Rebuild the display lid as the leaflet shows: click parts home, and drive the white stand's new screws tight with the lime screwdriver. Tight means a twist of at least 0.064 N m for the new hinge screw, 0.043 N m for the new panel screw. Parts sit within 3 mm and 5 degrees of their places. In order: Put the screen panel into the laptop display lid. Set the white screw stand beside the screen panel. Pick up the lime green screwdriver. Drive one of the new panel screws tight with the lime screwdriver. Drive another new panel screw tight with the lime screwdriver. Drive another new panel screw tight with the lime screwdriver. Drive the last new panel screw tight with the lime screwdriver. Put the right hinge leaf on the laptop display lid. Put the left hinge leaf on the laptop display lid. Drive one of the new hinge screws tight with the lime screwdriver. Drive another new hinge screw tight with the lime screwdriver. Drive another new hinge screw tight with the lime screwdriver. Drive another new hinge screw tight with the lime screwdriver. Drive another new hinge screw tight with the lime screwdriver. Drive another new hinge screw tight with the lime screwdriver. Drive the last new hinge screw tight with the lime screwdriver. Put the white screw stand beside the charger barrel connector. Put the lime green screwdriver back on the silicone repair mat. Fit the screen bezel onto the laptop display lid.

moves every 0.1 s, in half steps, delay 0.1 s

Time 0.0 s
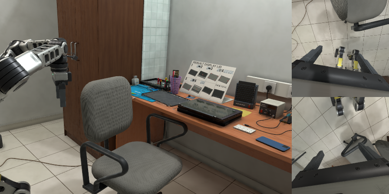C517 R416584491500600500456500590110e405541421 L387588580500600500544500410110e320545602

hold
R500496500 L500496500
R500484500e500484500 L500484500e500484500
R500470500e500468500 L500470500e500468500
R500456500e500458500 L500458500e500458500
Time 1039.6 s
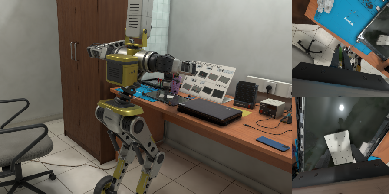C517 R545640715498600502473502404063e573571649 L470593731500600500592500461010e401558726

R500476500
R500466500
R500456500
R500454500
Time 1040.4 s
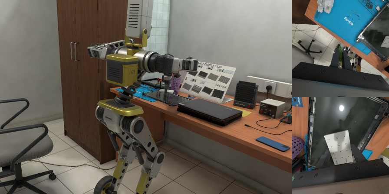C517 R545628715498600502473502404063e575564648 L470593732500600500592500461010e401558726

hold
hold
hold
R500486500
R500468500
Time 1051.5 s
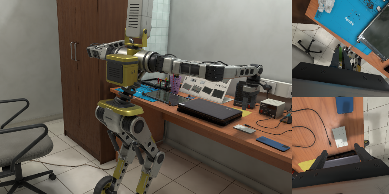C517 R649611580498600499427498431085e588555547 L468593731500600500593500463010e397558723

L497500501 B499500551
B499500561
L498500499 B499500568
R499500502 B499500573
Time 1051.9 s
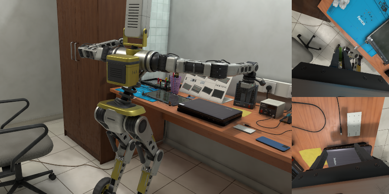C517 R652611609498600499440498420085e599556567 L449593728500600500598500479010e380558706

B499500575
B499500575
B499500571
B499500565
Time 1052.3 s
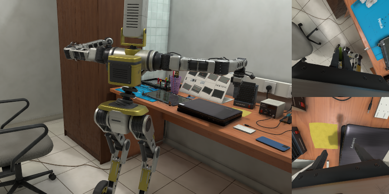C517 R650611648498600498459498409085e607556595 L425593718501600500600499501010e362558681

B499500557
B499500547
R501500498 B500500534
L502500501 B500500521
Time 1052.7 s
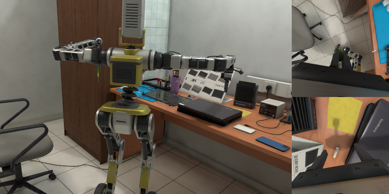C517 R643611675499600498474498403085e609556614 L410593708501600500598499517010e354558664

R503500499
R501500496 L502500501
hold
R500500500
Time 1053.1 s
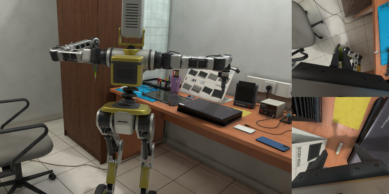C517 R642611678499600498476498403085e609555615 L408593706500600500598500520010e354558662

hold
hold
R497500501500498500493 L502500501500498500500
R484498503501490503500 L508500501499492497500
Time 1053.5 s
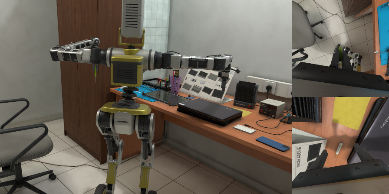C517 R642611678499600498477498403078e609555615 L408593706500600500598500520010e354558662

R465494509502478505493 L519500501498480495500
R435488515505456510500 L537500503497462490500
R404484523507438515493 L556502505495446485500
R384482526510426519500 L566502505492436482500
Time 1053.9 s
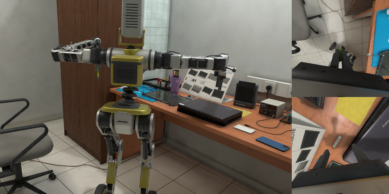C517 R628609681492600500507501400064e609555613 L416593707508600498589494545010e356560667

R375480529512420519493 L571502504490430481500
R372478530516416521500 L571500504487428483500
R372478530518416519493 L573500505483428481500
R372478530523418519500 L572500507481430482500
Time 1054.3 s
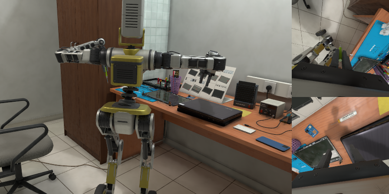C517 R601604688478598502562515423050e609555615 L431593708522597497553491584010e360563675

R372478530527420520493 L572500507478430484500
R372478530529420519500 L572500507475430482500e523508532
R372478530532422518493 L570500506473432482500
R371478532534422517500 L571498504472432483500
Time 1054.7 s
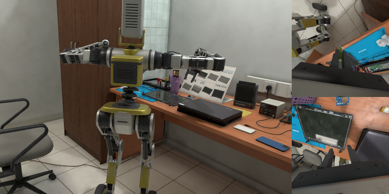C517 R574599694464593504590536476036e609556621 L447593709537593494504505600010e365565682

R372478530536424517493e501502556 L571500504468432484500
R372476530541426517500e498500559 L572500507465434485500
R372476530545428516500e492504563 L570500506463436484500
R374476531546428515500e489508571 L571498504461438486500
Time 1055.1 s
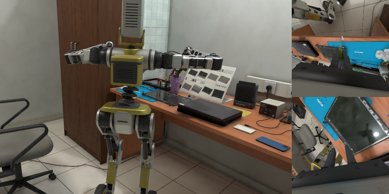C517 R546595700450586507581544539029e608557634 L462593710550586492459532585010e371568689

R374476531548430515500e482506579 L570498506459440485500
R374476531552432515500e474512582 L570498506456440486500
R374476531554436515500e471514581 L570498506454442487500
R381476529553440513500e464514581 L566498505455446488500
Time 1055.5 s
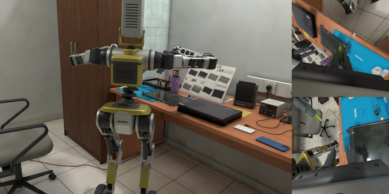C517 R519589707438578508544526586029e603559652 L478593712562577490434559545010e378572694

R394480528549446511500 L560498505459452489500
R420486520537462509500 L544498503469466491500
R450490514523478506500 L527500501481480493500
R478496507511490504500 L511500500491490497500
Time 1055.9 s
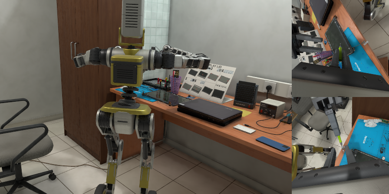C517 R501586711431572509515502599029e596562664 L488593713570571490430571512010e383574697

R493498502
R500500500502500501500
L500500500
hold
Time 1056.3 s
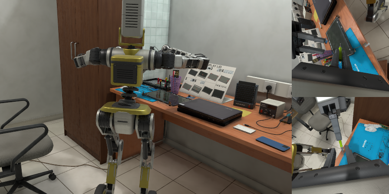C517 R500586711430571510513500599029e596562665 L488593712570570490430571510010e383575697

hold
hold
R497510501
R492522504
R482534504
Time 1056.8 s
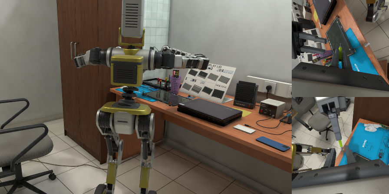C517 R500588711430571510514500599029e596563665 L488593712570570490430571510010e383575697

R471542504
R466540505501500498500
R471532504
R480520503500500500500
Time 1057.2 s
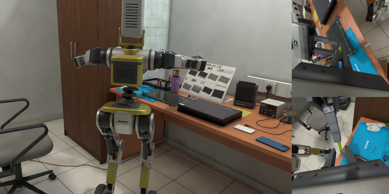C517 R493597712431571510513500599029e592567669 L488593713570570490430571510010e383575697

R489512502
hold
hold
hold
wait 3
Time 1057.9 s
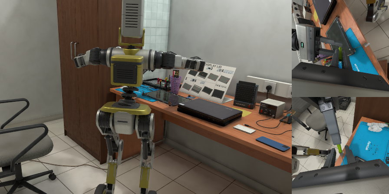C517 R492598712430571510513500599029e591568670 L488593713570570490430571510010e383575697

R500498500
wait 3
R500500500500500500470
hold
hold
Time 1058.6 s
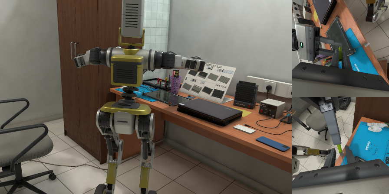C517 R492598712430571510513500599015e591567670 L488593713570570490430571510010e383575697

hold
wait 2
L500500500500500500520
hold
hold
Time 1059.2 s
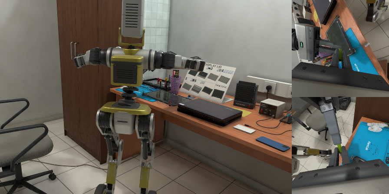C517 R492598712430571510513500599010e591567670 L488593713570570491430571510030e383575697

hold
L498498499
L496496501
L487486502
L473472503
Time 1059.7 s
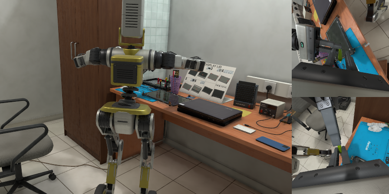C517 R492598713430571510513500599010e591567670 L487592713570570490430571510030e382574697

L462462505
L455456507
L459458507
L471468504
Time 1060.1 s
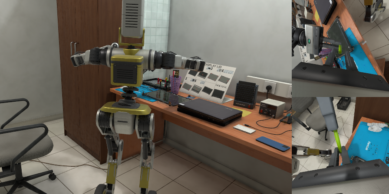C517 R492598713430571510513500599010e591567670 L479583714570570491430571510030e377570694

L482484502
L493494502
hold
hold
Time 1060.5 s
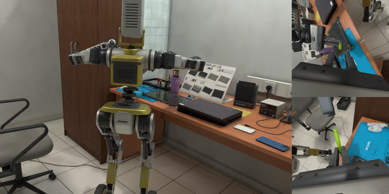C517 R492598712430571510513500599010e591567670 L476580714570570491430571510030e375569693

hold
R495512507498502493500 L491504497500500506500
R489528517495504483500 L477508494502500513500
R480552533490506469500 L454516487504500525500
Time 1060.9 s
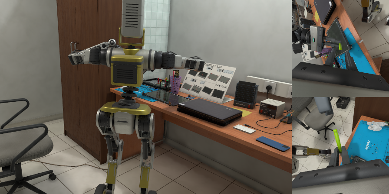C517 R491600714435575509515501599010e589567673 L473581714567574491427568510030e375568693

R472576547487510455500 L435524481504500536500
R466590558484514445500 L419528477505500544500
R465596562486516440500 L411528476506500549500
R467596560488516440500 L409528475506500549500
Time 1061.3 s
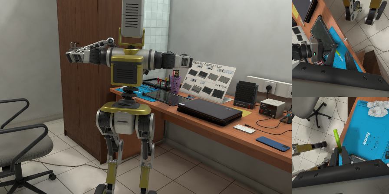C517 R484619726468595503525505597010e565565690 L457587709542591494410542512030e371562689

R471594556490514445500 L410526474506500547500
R479584541494512457500 L415524476507502545500
R484572526498508471500 L425520479506502543500
R493550514501504485500 L444514484504500531500
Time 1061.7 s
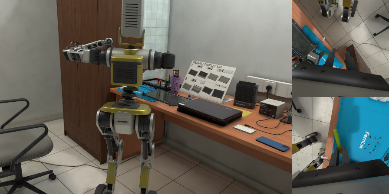C517 R479637735500600499534501594010e538568696 L439592704509600499401509514030e367559686

R498530506 L465508490501500520500
R499514502500500500500 L483504494500500511500
hold
hold
